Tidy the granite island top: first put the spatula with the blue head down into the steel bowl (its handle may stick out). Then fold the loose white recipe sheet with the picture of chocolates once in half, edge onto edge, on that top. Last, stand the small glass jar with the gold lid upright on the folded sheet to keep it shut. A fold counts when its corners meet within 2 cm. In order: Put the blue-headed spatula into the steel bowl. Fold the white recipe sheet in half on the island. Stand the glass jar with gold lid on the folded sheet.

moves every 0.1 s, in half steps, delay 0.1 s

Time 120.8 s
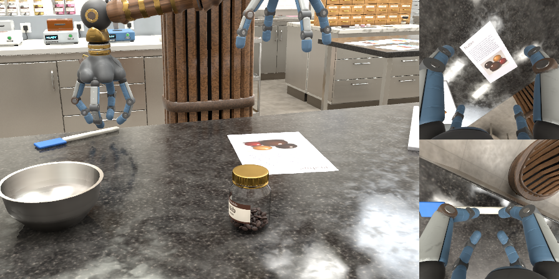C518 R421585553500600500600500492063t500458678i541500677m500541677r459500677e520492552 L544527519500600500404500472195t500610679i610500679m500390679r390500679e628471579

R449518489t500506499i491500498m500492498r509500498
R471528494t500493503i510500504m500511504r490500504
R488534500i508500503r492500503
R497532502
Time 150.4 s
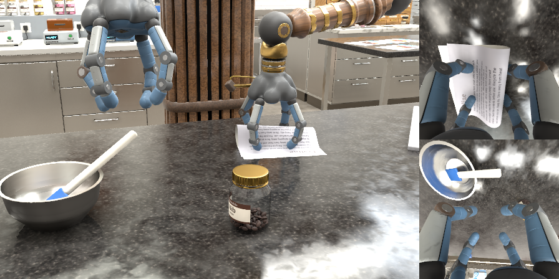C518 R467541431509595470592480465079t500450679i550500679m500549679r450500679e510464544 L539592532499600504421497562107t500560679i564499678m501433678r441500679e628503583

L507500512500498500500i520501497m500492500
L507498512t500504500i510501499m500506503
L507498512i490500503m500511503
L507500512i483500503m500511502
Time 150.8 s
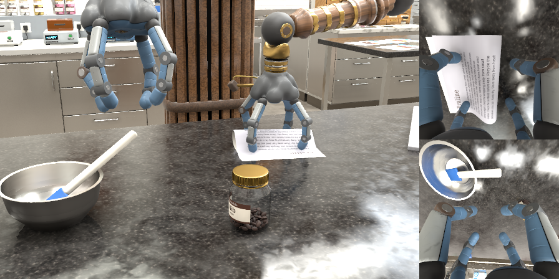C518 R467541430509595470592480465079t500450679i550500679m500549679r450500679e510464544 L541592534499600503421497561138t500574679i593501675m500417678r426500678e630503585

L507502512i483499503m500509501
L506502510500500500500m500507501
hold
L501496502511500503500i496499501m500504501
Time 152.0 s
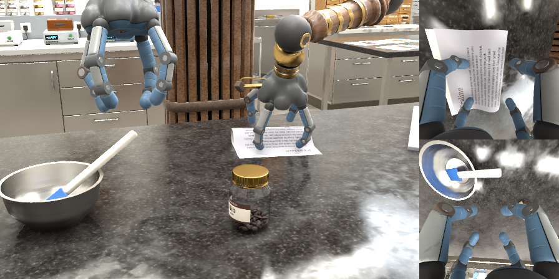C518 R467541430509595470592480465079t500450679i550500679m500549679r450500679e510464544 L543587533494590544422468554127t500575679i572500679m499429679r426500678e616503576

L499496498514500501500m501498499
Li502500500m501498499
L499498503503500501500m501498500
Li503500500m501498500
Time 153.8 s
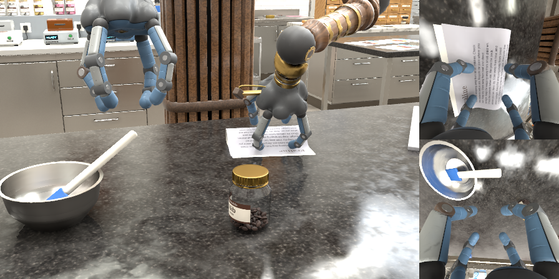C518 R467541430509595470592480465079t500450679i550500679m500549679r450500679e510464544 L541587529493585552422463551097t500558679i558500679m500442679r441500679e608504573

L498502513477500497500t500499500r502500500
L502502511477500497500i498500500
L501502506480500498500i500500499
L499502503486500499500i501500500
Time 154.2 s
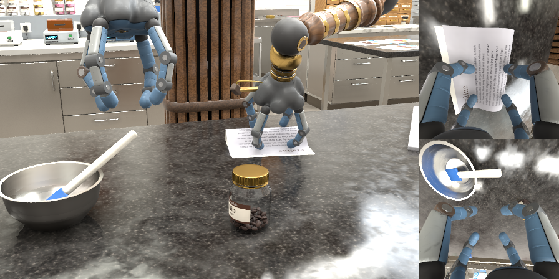C518 R467541431509595470592480465079t500450679i550500679m500549679r450500679e510464544 L541588531495592539422473556094t500557679i556500679m500443679r443500679e616502576

L501502497490500499500i501500500
L501502495
L501500497497500499500
hold
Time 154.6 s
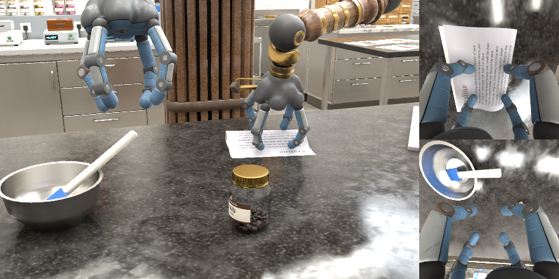C518 R467541431509595470592480465079t500450679i550500679m500549679r450500679e510464544 L541589529496595531422478558094t500557679i557500679m500443679r443500679e619502577

hold
L501502506493500500500
L500506507487500498500
L499508510483500499500e517508513
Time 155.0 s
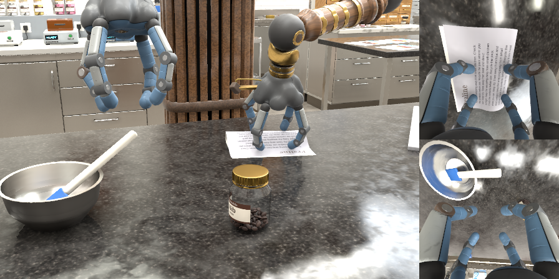C518 R467541430509595470592480465079t500450679i550500679m500549679r450500679e510464544 L541589530497596527421481559094t500557679i557500679m500443679r443500679e621501578

L499508510480500498500e521508515
L499508510477500497500
L499510510477500497500
L501508509480500498500m501499500
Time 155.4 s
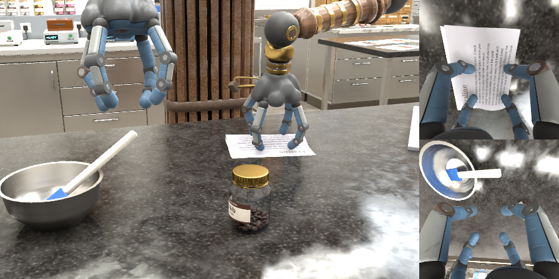C518 R467541431509595470592480465079t500450679i550500679m500549679r450500679e510464544 L541591531499599512421492561094t500557679i556500679m500444679r443500679e626501581

L501508509485500498500
L499508505488500500500
L500508504493500500500
L500506504495500499500i501500501
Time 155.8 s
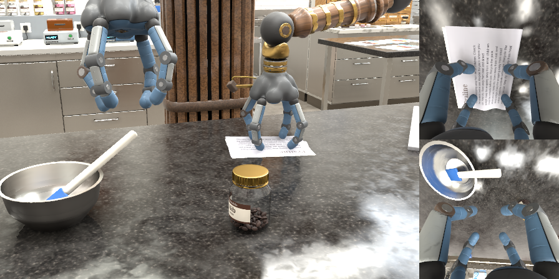C518 R467541431509595470592480465079t500450679i550500679m500549679r450500679e510464544 L540592531500600500421500561094t500557679i557500679m500443678r443500679e629501583

L499504503
L501496502500500500500
L501486502503500501500
L500472500m499500500
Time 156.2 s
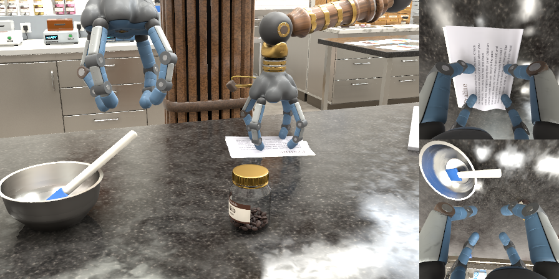C518 R467541430509595470592480465079t500450679i550500679m500549679r450500679e510464544 L541592531500600499421501561094t500557679i557500679m501443679r443500679e629500583

L501460502i499500499
L500450504
L499446503
L498454501
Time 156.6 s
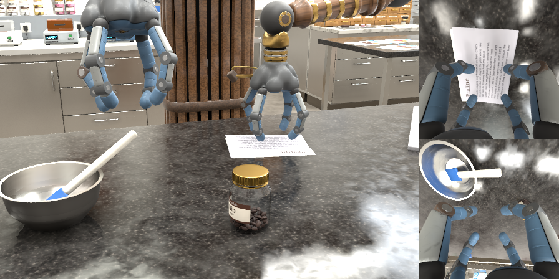C518 R467541431509595470592480465079t500450679i550500679m500549679r450500679e510464544 L541583531500600500421500561094t500557679i556500679m500443679r443500679e630495582

L500466500
L500480500
hold
hold
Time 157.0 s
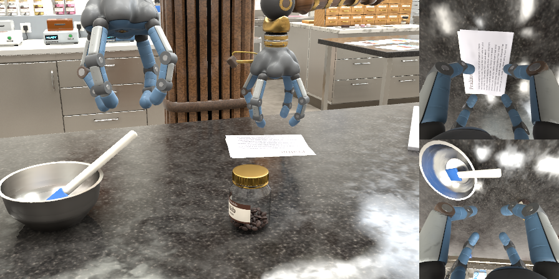C518 R467541430509595470592480465079t500450679i550500679m500549679r450500679e510464544 L541577531500600500421500561094t500557679i556500678m500443679r443500679e630492582

hold
hold
hold
L499500503
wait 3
R516502504t500494500i506500500m500506500r494500500 L508482509e509504507
R538508505t500489500i511500500m500511500r489500500 L516462516e518490510
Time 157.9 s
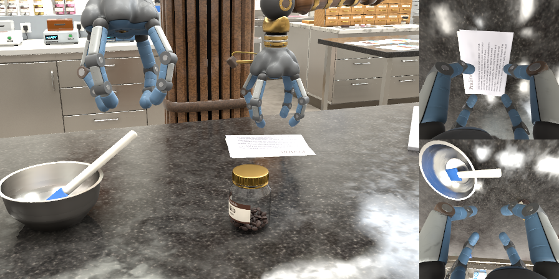C518 R467541431509595470592480465079t500450679i550500679m500549679r450500679e510464544 L541577531500600500421500561094t500557679i556500678m500443679r443500679e630492582

R561512505t500484500i516500500m500516500r484500500 L532446525
R576514506499498503500t500484500i516500500m500517500r484500500 L546440533
R587518506 L562446542
R594520505t500495500 L577456547
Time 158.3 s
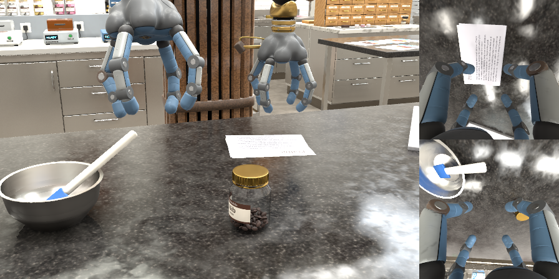C518 R481545431509595471592481466115t500432679i566500679m500567679r433500679e518467549 L548565537500600499421500561094t500557679i556500678m500443679r443500679e641485589

R595520506 L584464550
R594522505500498500500 L585472552e568488571
R586526504 L585474552e568492578
R576532503 L585474552e562488580
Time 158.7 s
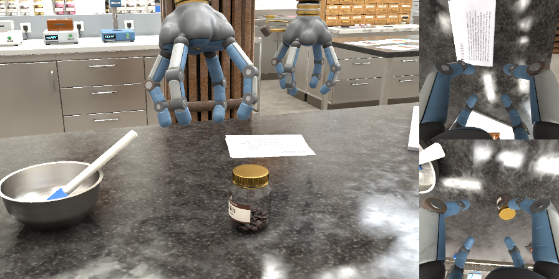C518 R500549432508595471592482466122t500429679i570500679m500571679r430500679e523470553 L565559546500600499421500561094t500557679i556500678m500443679r443500679e653482601

R559538502497498499500 L585472552e555484581
R540544501 L584472550
R523538500 L584472550
R512534500 L582474551
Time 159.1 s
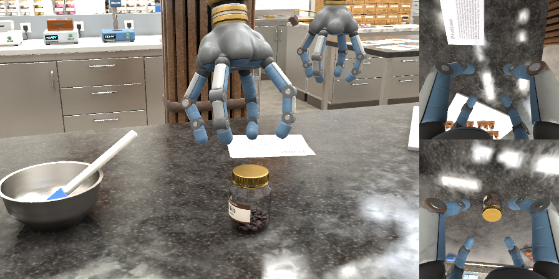C518 R515558431508595470593482467122t500429679i570500679m500571679r430500679e526477555 L586552559500600499421500561094t500557679i556500678m500443679r443500679e670477626

R504520500 L575476548
L567478542
L552482532
L535486523
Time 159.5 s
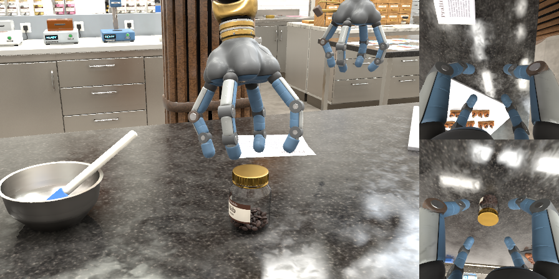C518 R516562431508595470593481467122t500429679i570500679m500571679r430500679e526478555 L603548568500600499421500561094t500557679i556500678m500443679r443500679e676474644

L516492511
hold
hold
hold
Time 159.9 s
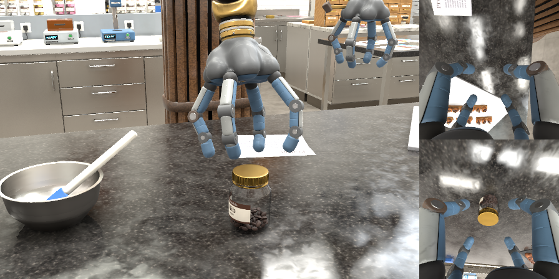C518 R516562431509595470593481467122t500429679i570500679m500571679r430500679e525478555 L606546570500600500421500561094t500557679i556500678m500443679r443500679e677473647

hold
hold
hold
R495496503 L494498501
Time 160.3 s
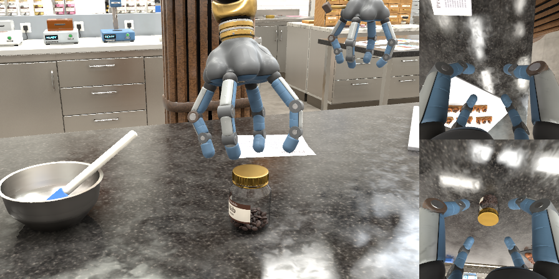C518 R516562431509595470593481467122t500429679i570500679m500571679r430500679e526478555 L606547570500600500421500561094t500557679i556500678m500443679r443500679e677473646

hold
hold
hold
R497514499t500503500i497500500m500497500r503500500
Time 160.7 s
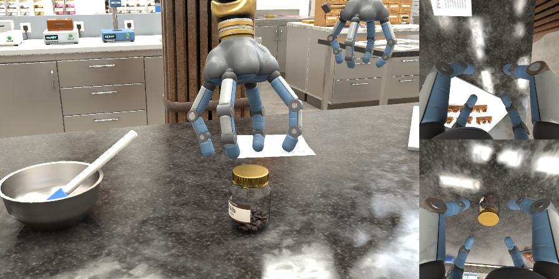C518 R516562431509595470593481467122t500429679i570500679m500571679r430500679e526478555 L606547570500600500421500561094t500557679i556500678m500443679r443500679e677473646

R499530498t500505500i495500500m500495500r505500500
R499542494t500505500 L498498501
R501546490t500505500i495500500m500495500r505500500
R500546488t500505500i496500500m500495500r505500500
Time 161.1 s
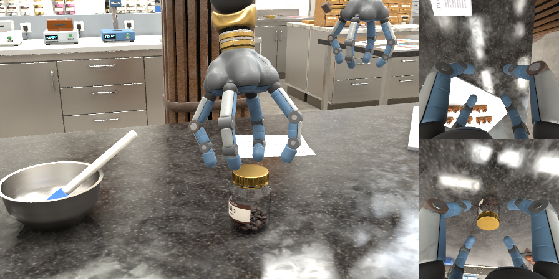C518 R516569430508595470593481467113t500434679i566500679m500567679r434500679e523483553 L606546570500600500421500561094t500557679i556500678m500443679r443500679e677473646

R501546490i495500499m500495499r505500499
R499538491t500510498i485500497m500485497r515500497
R500528493t500502500i498500500m500497500r503500500
R498512497t500498500i503500501m500502501r497500501
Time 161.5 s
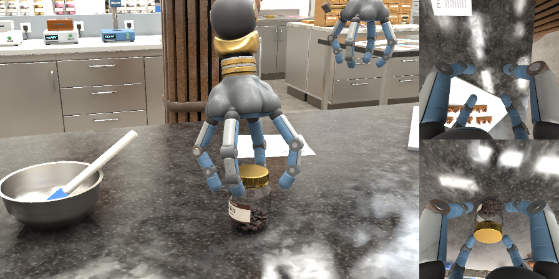C518 R517578427508595470593482467100t500440679i559500678m500560678r441500678e519488551 L606546570500600500421500561094t500557679i556500678m500443679r443500679e677473646

R498502501
hold
hold
hold
